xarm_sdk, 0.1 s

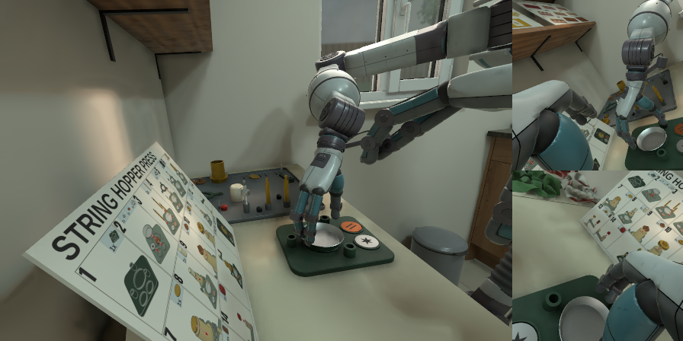R 595 -29 60, -1 0 -100, 76 65 0, 98, tips 21 -3 153, 33 120 155, 8 111 154. L 536 192 234, 26 -36 -90, -51 73 -45, 119, tips 21 14 152, 30 -130 154, 6 -130 154. Base. Camera 742 435 344, -1 -95 -30, -100 4 -7
right.set_servo_cartesian([594.8, -29.1, 59.6, -179.7, -0.4, 130.5])
right.set_gripper_position(700)
right.move_thumb(21.4, -3.0, 153.2)
right.move_index(32.7, 119.7, 154.7)
right.move_middle(8.4, 111.0, 153.6)
left.set_servo_cartesian([535.6, 192.0, 233.7, -153.5, 0.2, -144.9])
left.set_gripper_position(850)
left.move_thumb(21.4, 13.6, 151.9)
left.move_index(29.9, -129.7, 153.6)
left.move_middle(5.8, -130.3, 154.4)
base.move(0.0, 0.0, 0.0)

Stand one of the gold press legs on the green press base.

right.set_gripper_position(609)
right.move_thumb(21.4, -13.0, 152.2)
right.move_index(22.7, 127.7, 153.7)
right.move_middle(7.4, 58.0, 106.6)
left.set_servo_cartesian([535.8, 191.9, 233.9, -153.5, 0.2, -144.9])
left.move_thumb(21.3, 13.5, 151.9)
left.move_index(30.0, -129.6, 153.6)
left.move_middle(5.8, -130.1, 154.5)
base.move(0.1, 0.1, 0.0)
